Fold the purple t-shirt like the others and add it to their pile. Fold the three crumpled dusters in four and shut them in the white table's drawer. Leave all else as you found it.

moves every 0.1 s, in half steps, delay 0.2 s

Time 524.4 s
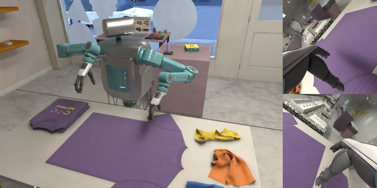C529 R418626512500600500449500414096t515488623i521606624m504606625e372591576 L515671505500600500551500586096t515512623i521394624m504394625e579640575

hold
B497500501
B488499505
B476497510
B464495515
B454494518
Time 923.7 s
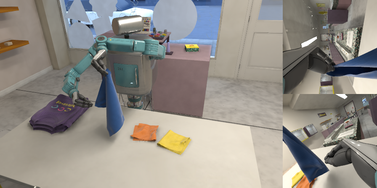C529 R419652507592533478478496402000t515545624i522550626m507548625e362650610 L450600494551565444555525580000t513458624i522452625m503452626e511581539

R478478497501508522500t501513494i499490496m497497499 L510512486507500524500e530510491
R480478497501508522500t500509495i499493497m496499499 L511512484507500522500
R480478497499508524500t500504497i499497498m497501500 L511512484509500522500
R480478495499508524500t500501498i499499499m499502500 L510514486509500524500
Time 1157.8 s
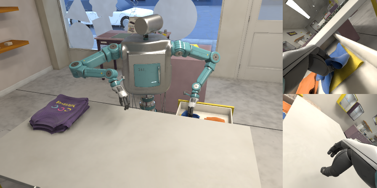C529 R466672530503600495554495416049t515515624i522579625m505579625e384626582 L584721565492597478532524592000t516460623i522445624m504445624e637634637

L502498504504500498500t500508501i501494501m500494501
L502498504504500498500i501495501
L500500502504500500500t500508500i500494500m500495500
L500500502506500500500t500503500i500498500m500498500
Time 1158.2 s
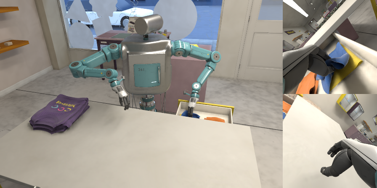C529 R466672530503600496554495416049t515515624i522579625m505579625e384626582 L584721566494598481532520592006t515463624i521442625m504442625e637632635

L502500504506500498500t500504500i500496500m500496500
L502498504504500498500
L502500504504500498500t500504500i500495500m500495500
L502500506504500498500t500502500i500498500m500498500
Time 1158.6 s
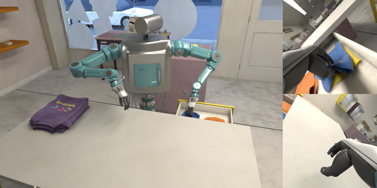C529 R466672530503600496554495416049t515515624i522579625m505579625e384626582 L585720566495599485532516593019t515470624i521437625m504436625e638631633

L502498508504500498500t500503500i500497500m500497500
L504498510504500498500i500498500
L504500512506500498500t500502500
L506500514t500502500m500499500
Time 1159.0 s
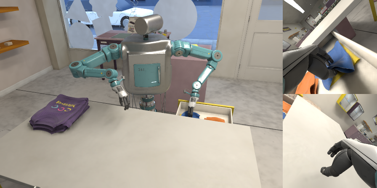C529 R466672530503600496554495416049t515515624i522579625m505579625e384626582 L585720568496599487533514594025t515473624i521433625m504433625e639629632

L506498514504500498500i500499500m500499500
L503498516504500498500t500502500i500499500m500499500
L503500516504500500500i500499500m500499500
L506498514504500500500i500499500m500499500
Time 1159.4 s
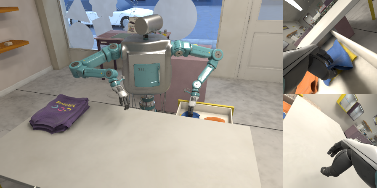C529 R466672530503600496554495416049t515515624i522579625m505579625e384626582 L586720571497600491533510594029t515475624i521431625m504431625e640626631

L506496512506500498500i500499500m500499500
L508492510t500502500i500498500m500498500
L508482504504500498500
L510472500t500503500i500497500m500497500
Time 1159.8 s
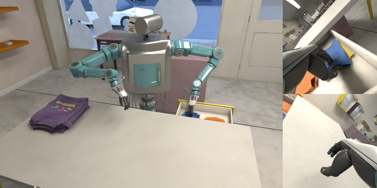C529 R466672530503600496554495416049t515515624i522579625m505579625e384626582 L587720574498600494533507594031t515476624i521430625m504430625e640623630

L510466494m500498500
L510462492502500500500t501503500i500498500m500498500
L512460492i500498500m500498500
L512464494
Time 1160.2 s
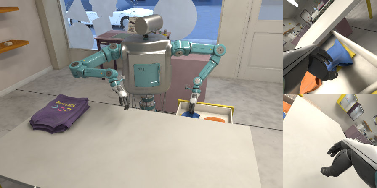C529 R466672530503600495554495416049t515515624i522579625m505579625e384626582 L589713574498600496533505594037t515479624i521427625m504427625e642612623

L508478496
L502492498
hold
hold
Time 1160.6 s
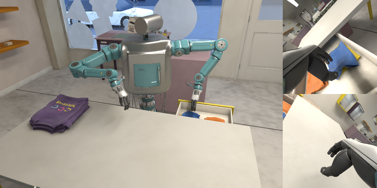C529 R466672530503600495554495416049t515515624i522579625m505579625e384626582 L591707573498600496533504594040t515481624i521425626m504425625e641604619

hold
L496500498500504500500
L490498492498512504500
L482496487496520508500
L475494483492528508500
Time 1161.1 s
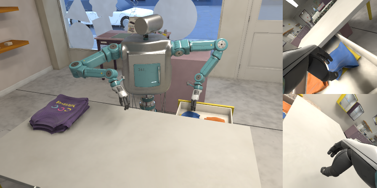C529 R466672530503600496554495416049t515515624i522579625m505579625e384626582 L590707572497600496536505593040t515481624i521425626m504425625e641604619

L469492483490536510500e503522516
L467492485490544510500e503526520
L466492489490550508500e503532518
L468496493490556506500
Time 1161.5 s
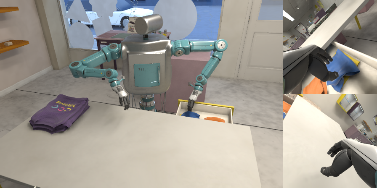C529 R466672530503600495554495416049t515515624i522579625m505579625e384626582 L584705569489599491558514580040t515481624i521425626m504425625e642608622

L472498497492560504500
L480502503492564500500e496540504
L490504508494564496500e496538496
L498506508496564492500e494538486
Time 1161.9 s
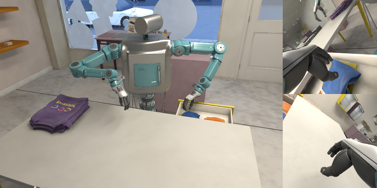C529 R466672530503600495554495416049t515515624i522579625m505579625e384626582 L578705568483598491586519546040t515481624i521425626m504425625e641616624

L508508508498562488500e493538482
L518510507500558486500e493534478
L526508505502552486500e493528476
L528506501502544486500e493522476
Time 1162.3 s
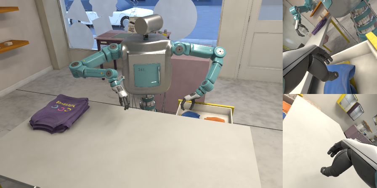C529 R466672530503600495554495416049t515515624i522579625m505579625e384626582 L579707570487599496599513503040t515481624i521425626m504425625e640624620

L526504499502536486500
L524502499502528486500
L518500499502518490500
L510498498502510494500
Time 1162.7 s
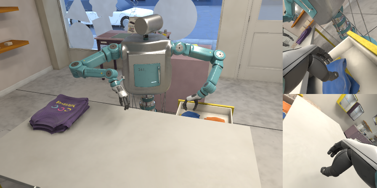C529 R466672530503600495554495416049t515515624i522579625m505579625e384626582 L586708570497600499597503475040t515481624i521425626m504425625e639628616

hold
hold
L498502496
L493514482t500505500i500496500m500496500
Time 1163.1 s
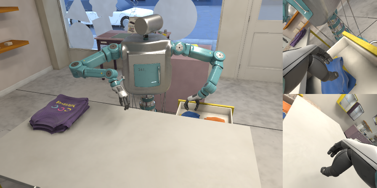C529 R466672530503600496554495416049t515515624i522579625m505579625e384626582 L587707570499600500596501471040t515481624i521425626m504425625e638628615

L489524468t500503500i500498500m500498500
L487530462t500508500i500493500m500493500
L487530464t500502500i500498500m500498500
L491528472t500506500i500493500m500494500
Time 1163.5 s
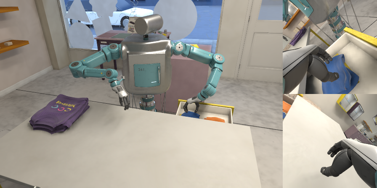C529 R466672530503600496554495416049t515515624i522579625m505579625e384626582 L585712564499600501596501471047t515484624i521422626m504422626e635635611

L493526480t500501500i500498500m500499500
L494524486t500505500i500495500m500495500
L496522492e492508488
L500518500
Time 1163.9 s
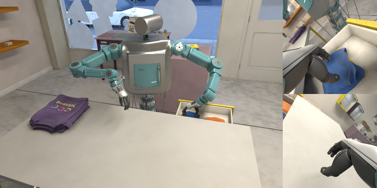C529 R466672530503600495554495416049t515515624i522579625m505579625e384626582 L583717559499600501596501471056t515489624i521417626m504418626e632641607

L504512508
L506508514
L507506516
L505504518
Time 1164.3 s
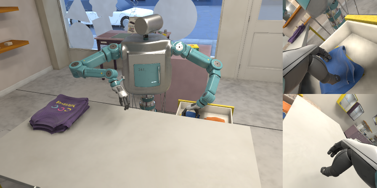C529 R466672530503600496554495416049t515515624i522579625m505579625e384626582 L584720560499600500596501471062t515491624i521415626m504415626e632641607

L505502518
L505502518
L505502518
L505502518
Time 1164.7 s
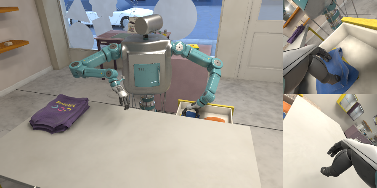C529 R466672530503600496554495416049t515515624i522579625m505579625e384626582 L585721564499600500596501471062t515491624i521415626m504415626e633639609

L505500518
L505500518
L505502516
L504502510
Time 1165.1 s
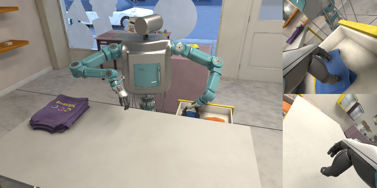C529 R466672530503600496554495416049t515515624i522579625m505579625e384626582 L586721568499600500596501471062t515492624i521415626m504415626e634638611

hold
L500500502
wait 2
L500502500
L500504500
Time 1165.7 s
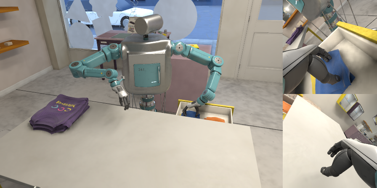C529 R466672530503600496554495416049t515515624i522579625m505579625e384626582 L587722570499600500596501471062t515492624i521415626m504415626e635637613

L502506502
L502506502
L500504502
hold
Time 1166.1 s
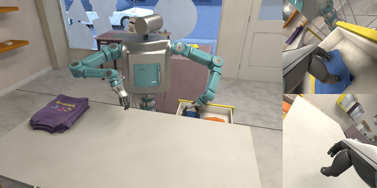C529 R466672530503600496554495416049t515515624i522579625m505579625e384626582 L587722570499600500596501471062t515492624i521415626m504415626e635637613

hold
hold
Lt500502501i500498500m500498500
Lt500503501i500497500
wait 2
L498500500t501504500i499496500m500497500
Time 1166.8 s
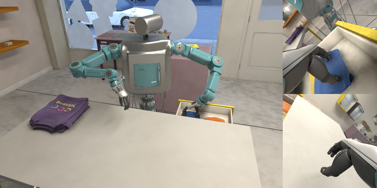C529 R466672530503600496554495416049t515515624i522579625m505579625e384626582 L587723570499600500596501471064t515493625i521414626m504414626e635637613

Lt501504499
L498502502t501506499i499493499m500496500
L498502502t500506499i500494499
Lt500507499i500492499m500496500
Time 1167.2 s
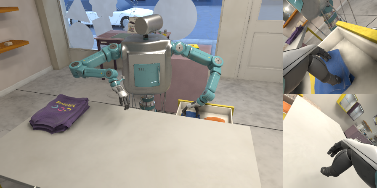C529 R466672530503600496554495416049t515515624i522579625m505579625e384626582 L586723570499600500596501471072t515497624i520410626m504410626e635637613

L498500500
Lt500504500i501496500m500498500
L498500500i501499500
Lt501503500i501498500m500498500
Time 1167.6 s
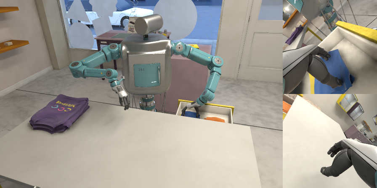C529 R466672530503600496554495416049t515515624i522579625m505579625e384626582 L586723570499600500596501471085t515504624i521402625m504407626e635637613

Lt501501500i501499500
L498500502t500503500i501497500m500496500
Lt500502500
L498502502t500504500i500496500m500496500
Lt500500501
L498500500t500501501i500496500m500496500
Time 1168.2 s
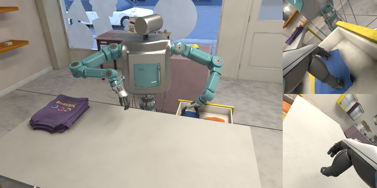C529 R466672530503600496554495416049t515515624i522579625m505579625e384626582 L586723570499600500596501471090t515507624i522400625m504403626e635637613

L498500500i500498500
L498500500
Li499500500
hold
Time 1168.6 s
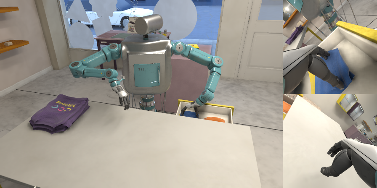C529 R466672530503600496554495416049t515515624i522579625m505579625e384626582 L585723570499600500596501471095t515508624i522396625m504399626e635637613

Lt500497501i500502501m500501500
Lt500491502i500505502m500502500
L500496500t500485503i500509502m500505500
L500488500t500483502i500511502m500505500
L500480500t500484501i500509501m500505500
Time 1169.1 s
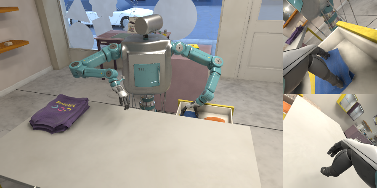C529 R466672530503600496554495416049t515515624i522579625m505579625e384626582 L585722571499600500596501471085t515501626i521402627m504401626e635637613

L500476500t500491500
L504470502500498500500t500484499i500507500m500507500
L510462504500492500500t501480497i500510499m500509500
L512456506500488500500t500518497i500481496m500500499
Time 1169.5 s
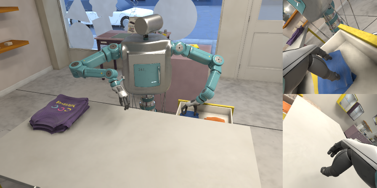C529 R466672530503600496554495416049t515515624i522579625m505579625e384626582 L586717571500600500596501471058t515484627i521417629m504407626e636634614

L514452506500488500500t500523498i500483496m500496500
L514450504500488500500t499517499i500493497m500502500
L514450506500488500500t500505499i500504498m500502500
L512462506500490500500
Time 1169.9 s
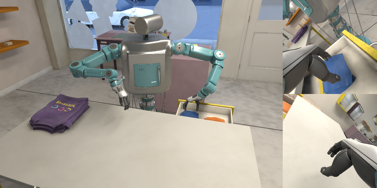C529 R466672530503600496554495416049t515515624i522579625m505579625e384626582 L588707572500600500598500480074t515496625i521406626m504408625e640624618

L506482502
hold
L500500500
hold
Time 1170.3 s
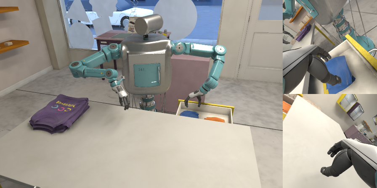C529 R466672530503600496554495416049t515515624i522579625m505579625e384626582 L590702573500600500599500484070t516496625i521411625m504411625e641619620

L511498516i500502500
L530498545498502500500t500492500i500507500m500503500
L546496568t500499500i500503500m500502500
L549496574498504502500t500496500i500503500m500504500
L549496574496504502500t500493500i500506500m500504500
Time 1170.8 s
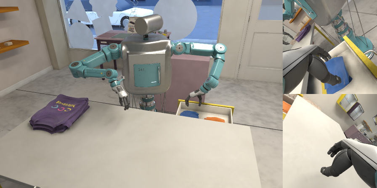C529 R466672530503600496554495416049t515515624i522579625m505579625e384626582 L593702577500600499599500484068t516495625i521413625m504411625e641614622

L548498572t500499500i500503500m500502500
L546502566498504500500t499497500i501503500m500505500
L542508557496506500500t500495499i500504500m500503500
L538512551496506502500t500485498i500510499m500505499
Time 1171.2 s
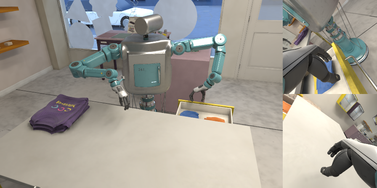C529 R466672530503600496554495416049t515515624i522579625m505579625e384626582 L603701592499600497598500482056t516488625i521419625m504416625e641598628

L534514549496504502500t500498500i500502500m500503500
L532518545496504500500t500501500i500500501m500502500
L531520541496506500500t500496500i500503500m500503500
L525526535496506500500t500499500i500502500m500502500
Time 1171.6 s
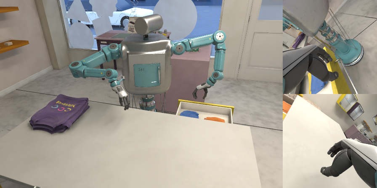C529 R466672530503600496554495416049t515515624i522579625m505579625e384626582 L612703604498600494598501478042t516480624i521425625m504420625e640593631

L517534527t500498500i500502500m500505500
L511540516498502500500t500498500i500502500
L508544510498502502500i500503500m500504500
L506542506t500497500i500504500m500504500
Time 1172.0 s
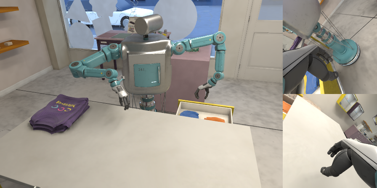C529 R466672530503600496554495416049t515515624i522579625m505579625e384626582 L617709611498600491597500475041t515480624i521426625m504423625e640595632

L504540502t500494499i500504499m500502499
L500538498500500498500t499500500i500501500m500501500
L498536498t500496500i500503500m500501500
L498528498t501486497i500510498m500505499
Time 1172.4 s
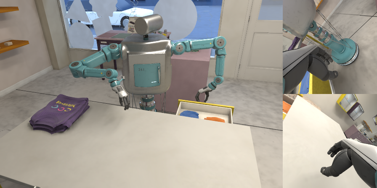C529 R466672530503600496554495416049t515515624i522579625m505579625e384626582 L618718613496599490597501474033t516477624i521430625m504428625e641603630

Lt500501500i500499500m500500501
Lt501491498i500506499m500504500
Lt499507502i500494502m500500501
Li500497501
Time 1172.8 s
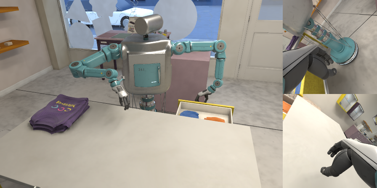C529 R466672530503600496554495416049t515515624i522579625m505579625e384626582 L618724612497599490597500474023t516470623i521434624m504430625e642608628

L498500496
L496500490m500499500
L494500486
L495500484t500501500
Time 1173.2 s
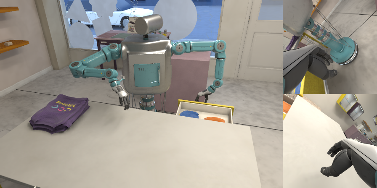C529 R466672530503600495554495416049t515515624i522579625m505579625e384626582 L618723612497599490597500474028t515474624i521431625m504431625e642608628

L495500482
L495500480
L493500478
L493500476
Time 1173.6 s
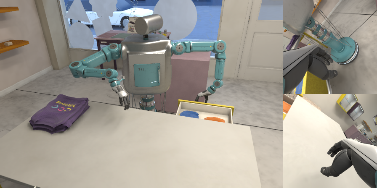C529 R466672530503600495554495416049t515515624i522579625m505579625e384626582 L617723609497599490597500474030t515475624i521431625m505431625e642610628

L489500470
L487500462
L484500453
L484500449
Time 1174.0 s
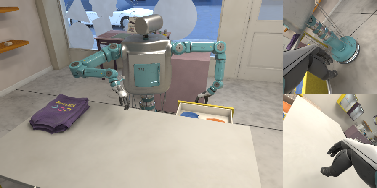C529 R466672530503600495554495416049t515515624i522579625m505579625e384626582 L615724605497599490596500474030t515476624i521431625m505431625e642611627

L484500449m499500501
L484500449
L484500447
L482500449m498500500
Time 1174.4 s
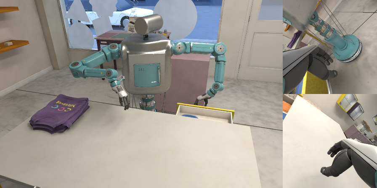C529 R466672530503600495554495416049t515515624i522579625m505579625e384626582 L612724594497599490596500474030t515475624i521431625m505431626e641616624

L482500447
L484500449
L484500449
L484500449m500499499
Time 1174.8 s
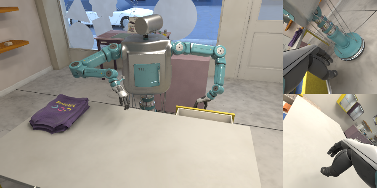C529 R466672530503600495554495416049t515515624i522579625m505579625e384626582 L608724584497599490596500474030t515476624i521431625m503431626e641621621

L484500447
L484500447
L482500449
L482498449
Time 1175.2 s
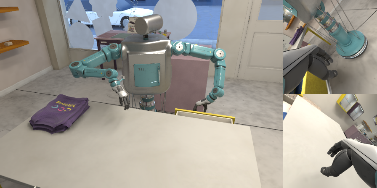C529 R466672530503600495554495416049t515515624i522579625m505579625e384626582 L605724574497599490596500473030t515476624i521431625m504431625e639626616

L484498449
L482500449m499499501
L482500449e487518466
L484498451
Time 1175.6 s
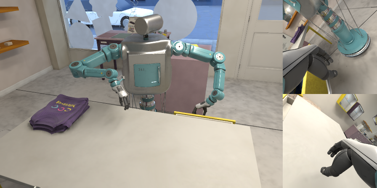C529 R466672530503600495554495416049t515515624i522579625m505579625e384626582 L602724564497599490596500474030t515476624i521431625m504431625e637631611

L486498455m500499501
L487500462
L489500468
L489500470
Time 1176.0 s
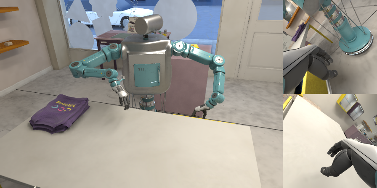C529 R466672530503600495554495416049t515515624i522579625m505579625e384626582 L599724556497599490596500474030t515476624i521431625m504431625e635634606

L491500472
L491500476m499499500
L493500482
hold
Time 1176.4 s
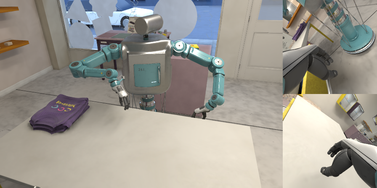C529 R466672530503600495554495416049t515515624i522579625m505579625e384626582 L597724550497599490596500474030t515476624i521431625m504431626e632636602

Lm499499500
hold
hold
L498498490
L496498486m499498500
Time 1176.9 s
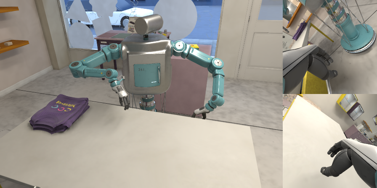C529 R466672530503600495554495416049t515515624i522579625m505579625e384626582 L596724548497599490596500474030t515476624i521431625m504431625e631637600

L495500482
L493500484
L494498486m500499500
L496498488
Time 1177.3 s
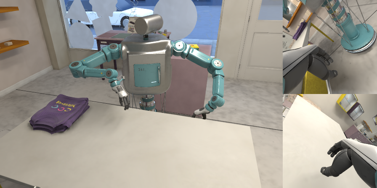C529 R466672530503600495554495416049t515515624i522579625m505579625e384626582 L595724546497599490596500474030t515476624i521431625m504430625e631638599

L496500488m500499500
L494500488
hold
hold
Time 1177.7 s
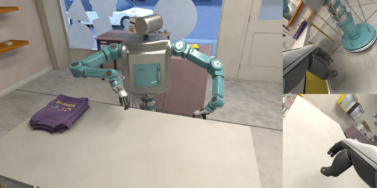C529 R466672530503600495554495416049t515515624i522579625m505579625e384626582 L594724544497599490596500474030t515476624i521431625m504431625e629639597

Lm499499500
hold
hold
L498498492m498499501
hold
L496498492
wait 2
